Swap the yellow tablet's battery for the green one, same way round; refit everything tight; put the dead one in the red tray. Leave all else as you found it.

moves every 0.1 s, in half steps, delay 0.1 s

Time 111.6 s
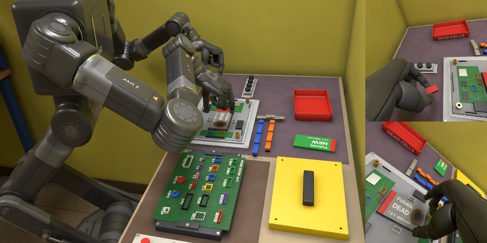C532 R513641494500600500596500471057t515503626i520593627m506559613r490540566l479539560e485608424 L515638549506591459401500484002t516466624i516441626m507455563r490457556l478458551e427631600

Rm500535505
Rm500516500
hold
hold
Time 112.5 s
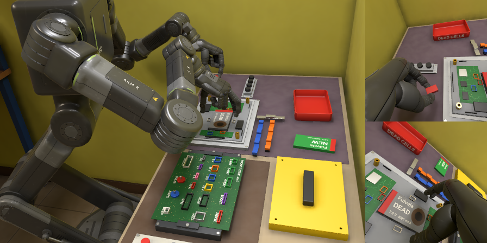C532 R513643494500600500596500471084t515498624i523595627m507598625r490540566l479539560e485609424 L515638550506591459401500484002t516466624i516441626m507455563r490457556l478458551e427631600

R499526497t500504500i500499499m500495500
R499526497i500501500m500499500
R499526497t500507500i500498500m500498500r500500499l500501499e497504494
R498524499t500501500i500498500r500499500l500501500
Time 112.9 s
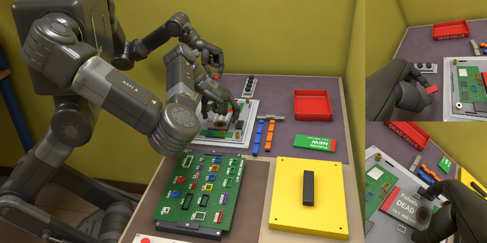C532 R513648494500600500596500471074t515503624i524593626m507591625r490540566l479539560e483611423 L515638549506591459401500484002t516466624i516441626m507455563r490457556l478458551e427631600

R501518498t500503500r500500499
R500514500t500498500i500499500r500500501 Lt500491498
Rl500499500
hold
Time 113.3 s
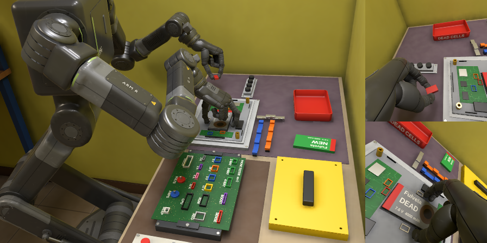C532 R513652494500600500596500471069t515505624i523590626m507589625r490540566l479540560e483612423 L515638549506591459401500484002t516466625i516441626m507455563r490457556l478458551e427631600

hold
Rt500502500i500498500m500497500
Rt500505500i500496500m500495500r500500499
Ri500496500
Rt500504500i500495500m500495500
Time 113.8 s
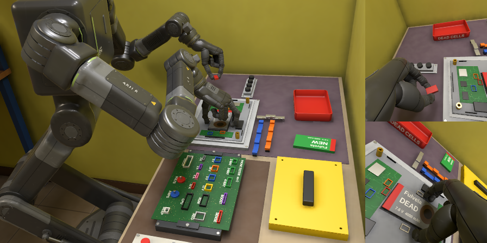C532 R513652494500600500596500471065t515507624i523588625m507587625r490540566l479539560e482612423 L515638549506591459401500484002t515466625i516441626m507455563r490457556l478458551e427631600

Rt500504500i501495500m500495500
Rt500504500i501495500m500495500
Rt500504500i500495500m500495500
Rt500504500i500495500m499500500
Rt500499500i500499500m500501500
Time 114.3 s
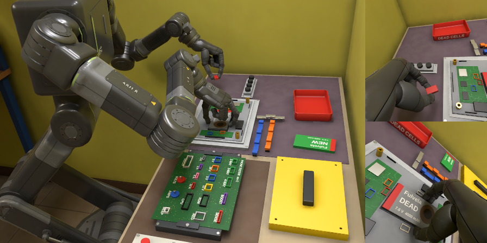C532 R513652494500600500596500471056t515511624i523582625m506582625r490540566l479539560e482612423 L515638549506591459401500484002t515466625i516441626m507455563r490457556l478458551e427631600

Rt501507500i500497500m500496500l500501499
Rt501516498i500493499m500492498r500500497l501501498
Rt501523497i499489499m500488498l501500497
Rt501521497r500500497l501500497
R499498497t501522497i499488499m500488498r500500497
R499494497r500500497l500500498
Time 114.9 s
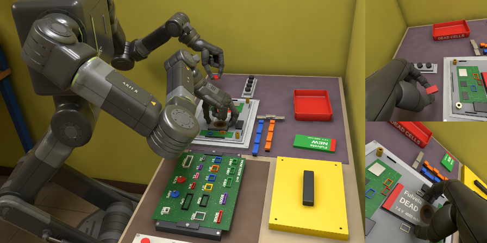C532 R513652494500600500596500471053t515513624i523581625m507581625r490540562l479539556e482612423 L515638549506591459401500484002t515466625i516441626m507455563r490457556l478458551e427631600

R499482497r500500497l500500498
R503470499
R517460507t501522496r500501497l500501498
R534464517
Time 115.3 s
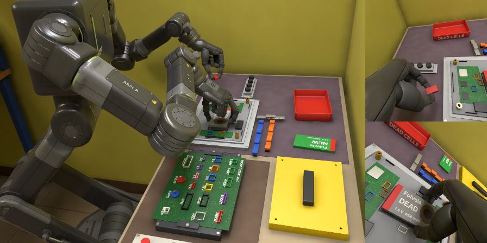C532 R514648494500600500596500471053t515513625i523581625m507581625r490540559l479540554e483611423 L515638549506591459401500484002t515466625i516441626m507455563r490457556l478458551e427631600

R565474531
R589486542r499501499l500501498e529472546
R603494550e530468558
R604496551e527468563
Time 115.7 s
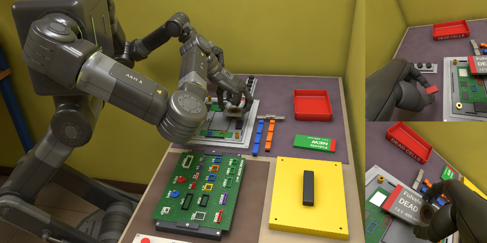C532 R528644501499600499596500471053t515513625i523581625m507581625r490541557l478541552e488607430 L515638550506591459401500484002t515466625i516441626m507455563r490457556l478458551e427631600

R604496551r500501499l500501500e523470570
R603498550e519468574
R597502547e519458574
R586508543e519446572
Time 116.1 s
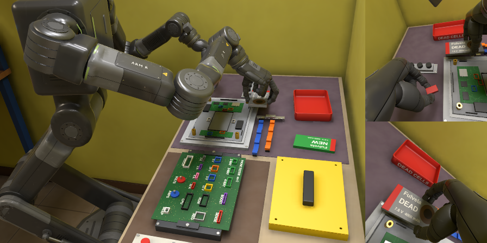C532 R549644512499600499596501471053t515513625i523581625m507581625r490542556l478542551e493600444 L515638550506591459401500484002t515466625i516441626m507455563r490457556l478458551e427631600

R558524527e511458550
R532540513e500488532
R510548503e490512518
R501542498e490518510
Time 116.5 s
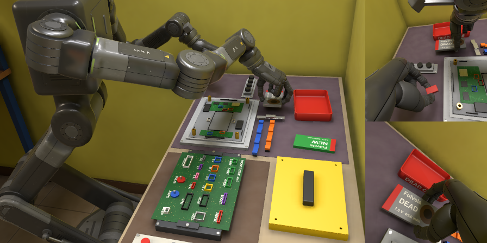C532 R560651517499600499596501471053t515513625i523581625m507581625r490542556l478542551e495593456 L515639550506591459401500484002t515466625i516441626m507455563r490457556l478458551e427631600

R498524499
R498514499
hold
hold
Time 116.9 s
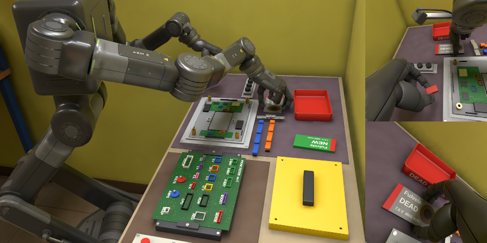C532 R560656518500600500596500471052t515513624i523580625m507581625r490542556l478542551e494595458 L515638549506591459401500484002t515466625i516441626m507455563r490457556l478458551e427631600

hold
Rt501512499i500494500m500494499
R496496498t499500500i500499500m500499500
R498494499t500499500i500501500m500501500
R499492497t500499500i500502500m500502500
R499486497t500499500i500503500m500502500
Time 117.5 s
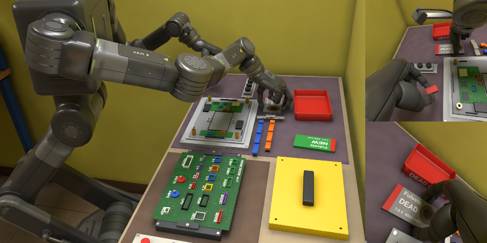C532 R560655518500600500596500471056t515510625i523582626m507582625r490542556l478542551e494595457 L515638550506591459401500484002t515466625i516441626m507455563r490457556l478458551e427631600

R500478496502498501500t500498500i500503500m500503500
R501468487502490501500t500494500i500505500m500505500r500500503l501498502
R504462472500478500500t500495500r500499504l500499503
R511464447501458498500t500497500r500497504l501498505
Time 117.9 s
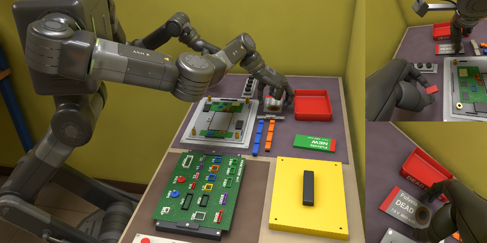C532 R560651516500600500597501476065t515507625i524586626m507586625r490542558l478541552e495594455 L515638550506591459401500484002t515466625i516441626m507455563r490457556l478458551e427631600

R515472426501442498500r500499505l500499504e507484383
R520480410500432500500r500500504l500500502e499480374
R519488408500426500500r500501503l500500502e490480382
R519496408502424501500r500500502 L498498499
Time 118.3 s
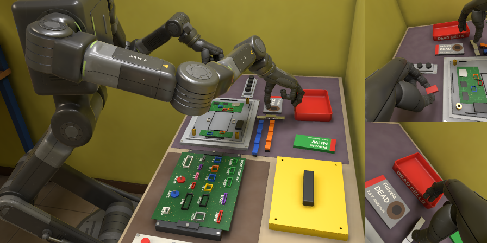C532 R563646501500600500599500517068t515505625i524588626m507588625r490540564l478540557e496591433 L515638549506591459401500484002t515466625i516441626m507455563r490457556l478458551e427631600

R519500408502424501500r500500502l500500502e484476413
R519502412500430500500e486480438
R517502420500436500500r500500501l501500501e489492462
R516502425501438498500
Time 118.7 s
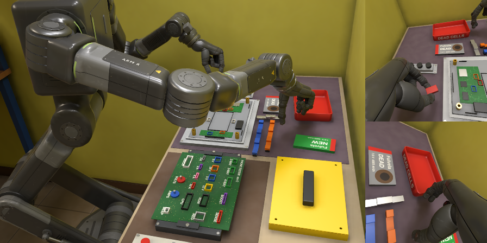C532 R567647483499600500578501563068t515505625i524588626m507588625r490541566l478540559e493587416 L515638549506591459401500484002t515466625i516441626m507455563r490457556l478458551e427631600

R516502425501436498500l501499501
R513502432501442498500
R508500452502456501500
R504500468500470500500
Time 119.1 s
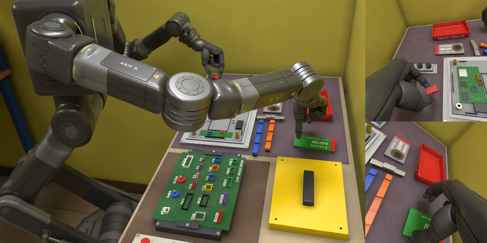C532 R571647469500600500547500588068t515505625i524588626m507588625r490540566l479539560e492588414 L515638549506591460401500484002t515466625i516441626m507455563r490457556l478458551e427631600

hold
hold
hold
R499498497
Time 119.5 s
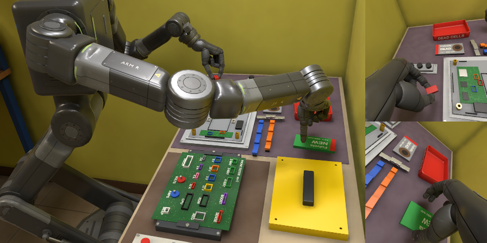C532 R571647467500600500538500592068t515505625i524588626m507588625r490540566l479539560e493588417 L515638549506591459401500484002t515466625i516441626m507455563r490457556l478458551e427631600

Rt500499500i500502500m499502500
R498504499
R498510499
R498522499m500501500
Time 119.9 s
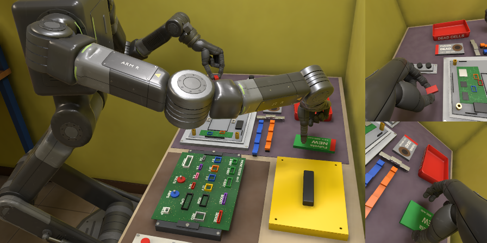C532 R571648466500600500539500592070t515504625i524589626m506589625r490540566l479539560e493589417 L515638549506591459401500484002t515466625i516441626m507455563r490457556l478458551e427631600

R498528499
R496530498
R498524499
R498516499
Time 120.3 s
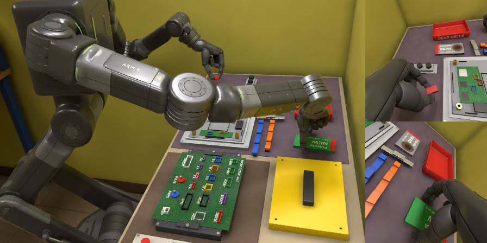C532 R571654466500600500539500592070t515504625i524589626m506590625r490540566l479539560e493591419 L515638549506591459401500484002t515466625i516441626m507455563r490457556l478458551e427631600

R498510499
R498506499
hold
hold
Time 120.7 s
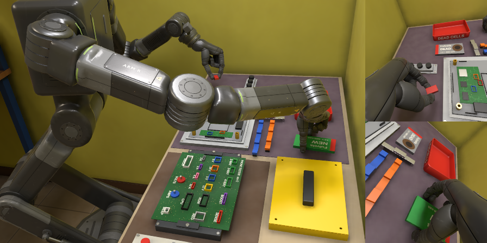C532 R571656466500600500539500592070t515504625i524589626m506590625r490540566l479539560e493592421 L515638549506591459401500484002t515466625i516441626m507455563r490457556l478458551e427631600

Rm500498501
Rt501504500i500496500m500495501
Rm500495500
Rt500504500i500496500m500495500
Rt500504500i500496500m500495500
Ri500496500m500495500
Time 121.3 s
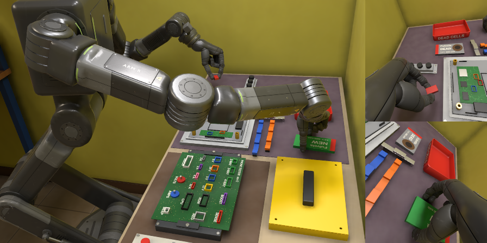C532 R571656466500600501539499592064t515507625i524585626m506586625r490540566l479539560e493592421 L515638549506591459401500484002t515466625i516441626m507455563r490457556l478458551e427631600

Rt500504500i500496500
Rt500504500i500495500m500495500
Rt500504500i500495500m500495500
Rt500504500i500500499m500495500
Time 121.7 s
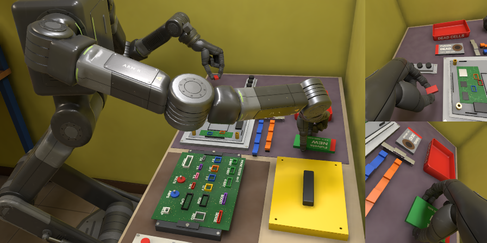C532 R571656466500600500539500592058t515509625i524581626m506583625r490540566l479539560e493592421 L515638549506591459401500484002t515466625i516441626m507455563r490457556l478458551e427631600

Rt500499500i500501500m500495500
Rm500495500
Rm500495500
Rt500507500i500497500m500497500l500500499
Rt501516499i499493499m500494498r500500497l500500498
Rt501523497i499489498m500490497l501500497
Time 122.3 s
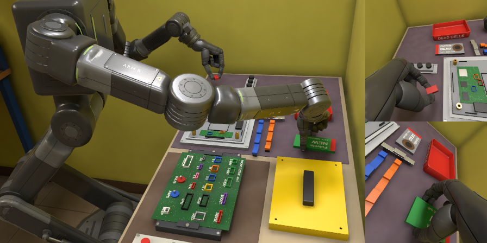C532 R572656467500600501539499592055t515510625i524580626m506580626r490540566l479539559e493592421 L515638549506591459401500484002t515466625i516441626m507455563r490457556l478458551e427631600

Rm499489497r500500497
R498500499t502523497i499488499m499488498r500500497l501500497
R498494499r500500497
R498484499r500500497l500500498
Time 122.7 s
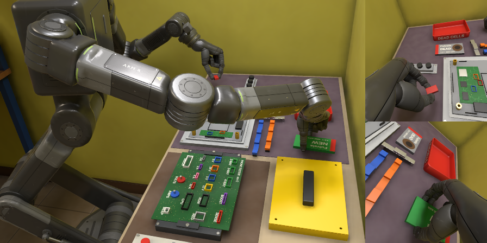C532 R571656466500600500539500592053t515511625i523579625m506579625r490540562l479539556e493592421 L515638549506591459401500484002t515466625i516441626m507455563r490457556l478458551e427631600

R496470498r500500497l500500498
R484458505500488500500
R467456514500474500500t501523496r500501497l500501498e498480478
R443464528501454498500e499486481
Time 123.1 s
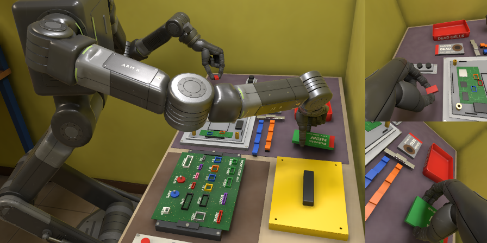C532 R569650467500600500534500594053t515511625i523579626m506579626r490540559l479539553e493591418 L515638549506591459401500484002t515466625i516441626m507455563r490457556l478458551e427631600

R422478534500436500500
R406486542500424500500
R401490543502420501500t500523497r499501499l500501499
R401490543502420501500
